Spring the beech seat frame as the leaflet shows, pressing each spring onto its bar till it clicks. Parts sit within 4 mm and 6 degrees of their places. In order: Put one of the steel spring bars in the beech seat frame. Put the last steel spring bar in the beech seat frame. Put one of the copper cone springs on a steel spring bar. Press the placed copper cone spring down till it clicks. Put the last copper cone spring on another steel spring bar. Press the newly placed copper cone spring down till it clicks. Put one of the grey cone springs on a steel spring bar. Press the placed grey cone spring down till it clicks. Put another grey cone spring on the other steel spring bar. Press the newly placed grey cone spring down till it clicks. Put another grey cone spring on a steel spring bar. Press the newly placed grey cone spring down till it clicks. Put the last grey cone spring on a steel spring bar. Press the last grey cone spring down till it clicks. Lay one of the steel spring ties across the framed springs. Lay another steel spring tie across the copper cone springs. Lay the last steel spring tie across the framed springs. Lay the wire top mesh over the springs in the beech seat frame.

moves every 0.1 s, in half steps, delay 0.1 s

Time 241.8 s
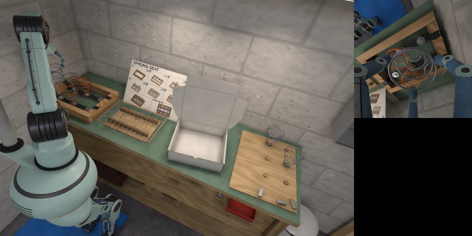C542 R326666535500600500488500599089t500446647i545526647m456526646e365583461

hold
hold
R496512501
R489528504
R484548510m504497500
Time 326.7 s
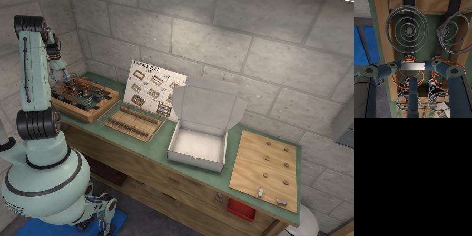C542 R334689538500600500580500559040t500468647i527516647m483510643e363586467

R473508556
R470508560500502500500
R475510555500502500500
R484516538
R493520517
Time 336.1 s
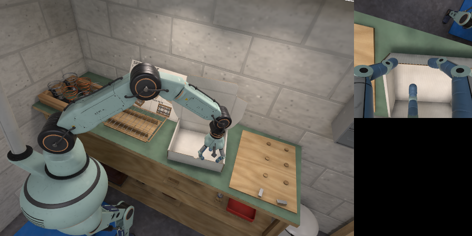C542 R561702412500600500423500564065t500459647i535520646m465520646e487597403

B501464500
B501463500
R502502500 B500462501
B500461501
B500460500
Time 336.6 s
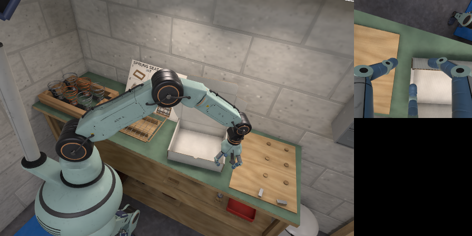C542 R580702404500600500423500564065t500459647i535520646m465520646e506597395

B500460500
B500461500
B500461500
B500461500
B500461500
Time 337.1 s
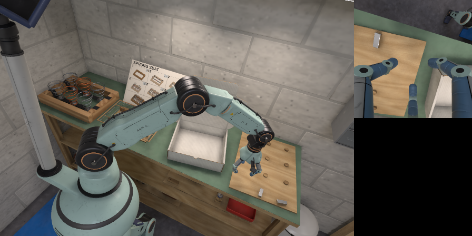C542 R598702396500600500423500564065t500459647i535520646m465520646e522597388

B500463500
B500465500
B500466500
B500467500
B500468500
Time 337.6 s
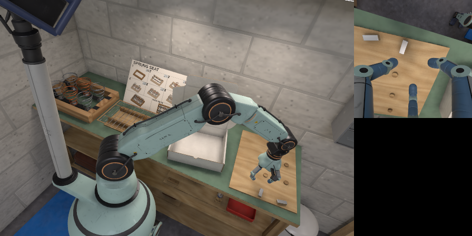C542 R616702388500600500423500564065t500459647i535520646m465520646e540597380

B500470500
B500472500
B500475500
B500477500
B500479500
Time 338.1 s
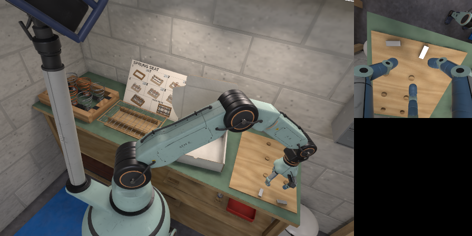C542 R631702382500600500423500564065t500459647i535520646m465520646e555597374

B501482500
B501484500
B500487500
B500490500
B500493500
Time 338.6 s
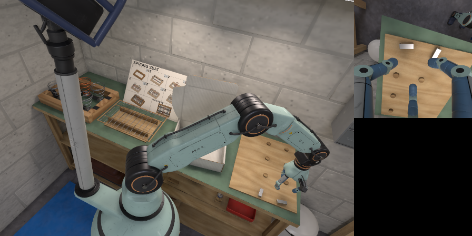C542 R640702378500600500423500564065t500459647i535520646m465520646e564597370

B500495500
hold
hold
hold
R502516498
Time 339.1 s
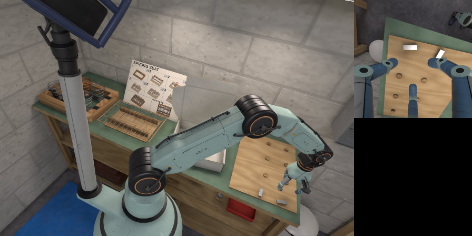C542 R642702377500600500423500564065t500459647i535520646m465520646e566597369

R505538495
R507558491
R510568489
R507558493500500500500
R503540496
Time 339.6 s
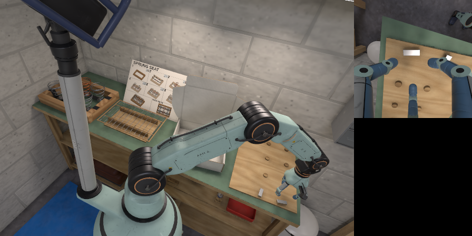C542 R643715375500600500423500564065t500459647i535520646m465520646e571606369

R500520498
R500506500
hold
R500500500
R500502500
R500516498
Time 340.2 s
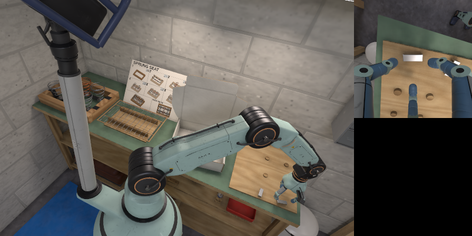C542 R644719375500600500423500564065t500459647i535520646m465520646e572608369

R500532498500498502500
R502538500
R500534500
R500518500
hold
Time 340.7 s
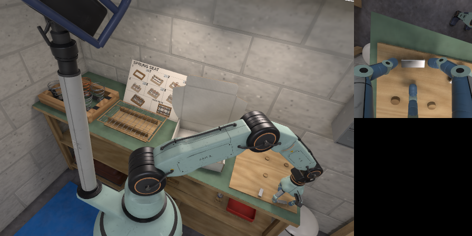C542 R644726375499600500422499563065t500459647i535520646m465520646e574613369

hold
hold
Rt500506500i495497500m504498501
Rt500512500i490494500m510495501
hold
Rt500502499i497498499m505497499
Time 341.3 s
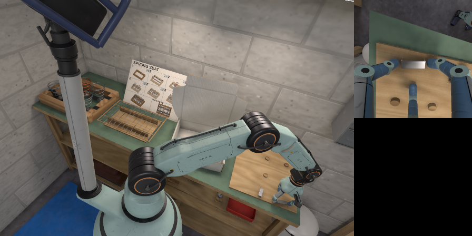C542 R644726375500600500422500563054t500467647i529517646m468519647e574613369

R498502498t500504498i494496498m506496498
Rt500508497i490492496m508495497
Rt500508498i491493497m508495497
Rt500509498i491492497m508496498
R500498500t500509498i492491497
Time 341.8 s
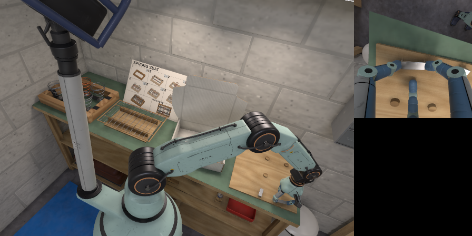C542 R644726375499600500422500563042t500468646i526518646m479512644e574613369

R500482500i492490497
R495466503500502500500i493489497m501499500
R473460516500508500500
R449462530500514500500
R426466543500520500500
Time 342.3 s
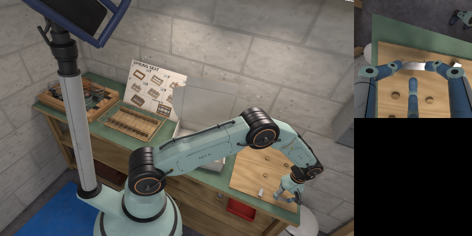C542 R641721376499600500424500565039t500469646i526518646m482510643e571608369

R415470551500522500500
R411470553500524500500
R409472550500524502500i493488497
R409472552500524502500
R411472553500524502500
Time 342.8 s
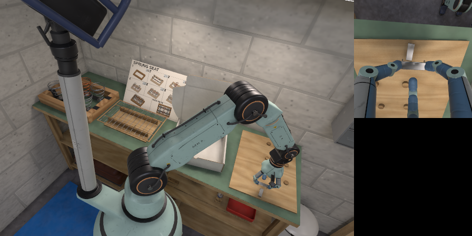C542 R619712389500600500439500579040t500469646i526517646m482510643e557589377

R411472553500524502500
R409474552500524502500
R411474553500524502500
R411472553502524502500
R411472553502524500500
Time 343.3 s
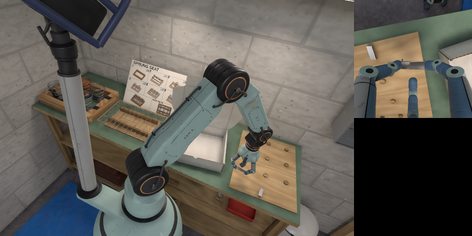C542 R594705403500600499459501591040t500469646i527517646m482510643e541576383

R411472553500522500500
R411472553500522502500
R411474551500524502500
R411474553500524502500
R410476555502524502500
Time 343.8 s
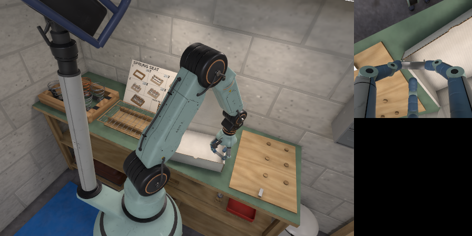C542 R569697417501600499480501598040t500469646i527517646m482510643e524567386

R410478555502524502500
R408482554502524502500
R408484554500524502500
R408486554500524502500i492488496
R408488554502524500500
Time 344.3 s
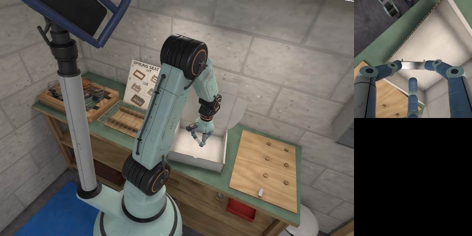C542 R541691433500600499506501600040t500469646i527517646m482510643e508563387

R406490556502524500500
R408492556502524502500
R408496556502524502500
R406498556500524502500
R404498558500524502500
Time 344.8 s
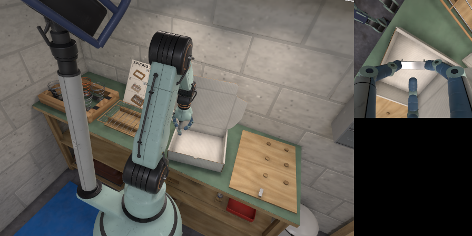C542 R516689447500600500528500596040t500469646i527516646m482510643e500563391

R406500556502524502500
R408500556502524502500
R408500556502524502500
R406502556502524502500
R406502556500524500500
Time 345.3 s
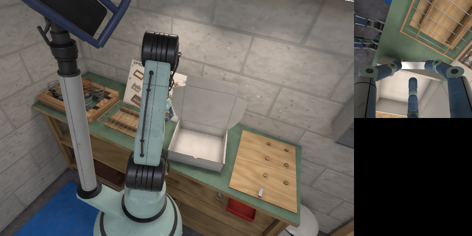C542 R492689460500600500548500588040t500469646i527516646m482510643e494566398

R406500556500524500500
R406500558502524502500
R406500558502524502500
R406500556502524500500
R406500554502524500500
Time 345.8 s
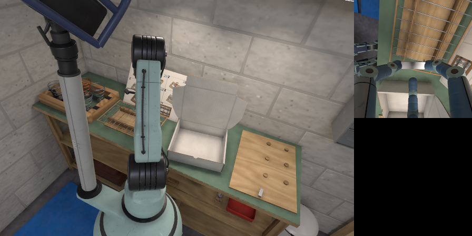C542 R464689476500600499568500573040t500469646i527516646m482510643e481575411

R411500551502522502500
R420500548502520502500
R440500535502516500500
R460502522502510500500
R480500511
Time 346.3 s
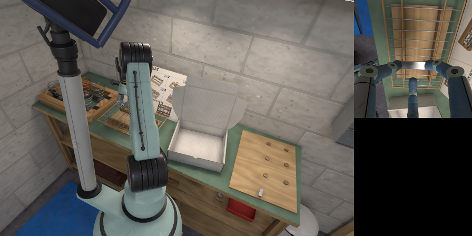C542 R444689487500600500580500560040t500469646i527516646m482510643e472583418

R495500503500502502500
hold
R502500500
hold
B500502500
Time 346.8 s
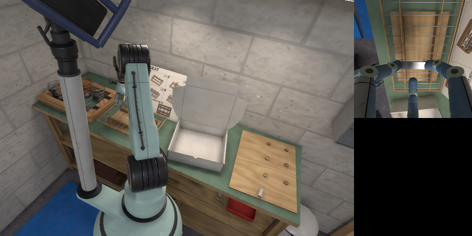C542 R442689489499600500581501558040t500469646i527516646m482510643e471585419

B500505500
B500509500
B500512500
B500516500
B500520500
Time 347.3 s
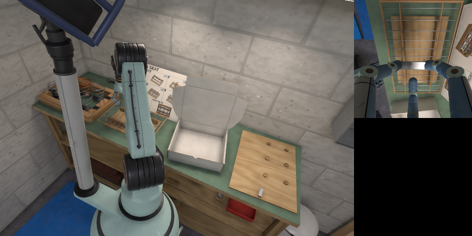C542 R438689490499600500581501558040t500469646i527516646m482510643e468584420

B500523499
B500525499
B500527500
B500530500
B501533499
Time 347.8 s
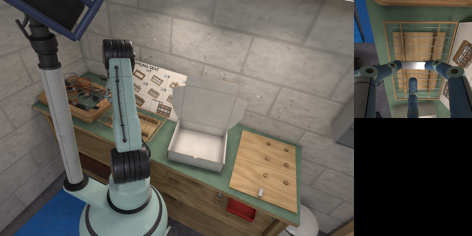C542 R426689496499600500581501558040t500469646i527516646m482510643e456585425

B501535499
B500535500
B500536500
B500537500
B500539499
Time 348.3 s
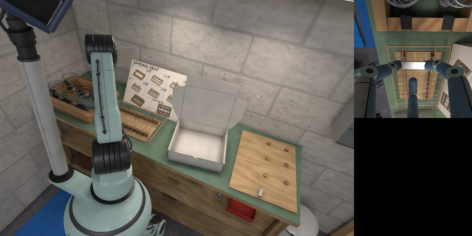C542 R408689504499600500581501558040t500469646i527516646m482510643e439585433

B500539499
B500539499
B500537500
B500537500
B501536500
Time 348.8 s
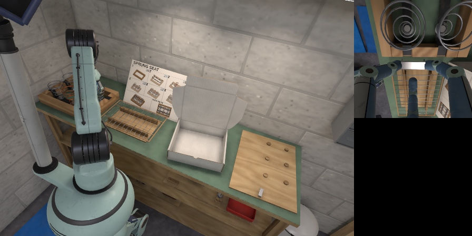C542 R389689513499600500582501558040t500469646i527516646m482510643e420585442

B501533499
B500532499
B500530499
B500527500
B500524500
